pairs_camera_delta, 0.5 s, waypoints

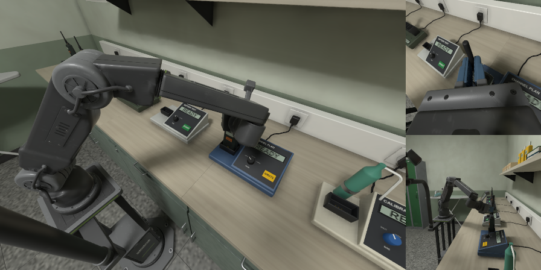R 105 -75 522, -2 -38 92, 100 -1 2, 8. Camera 530, 0 -71 -70

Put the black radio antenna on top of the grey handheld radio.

position x=-1 y=+6 z=+5 grip=-8
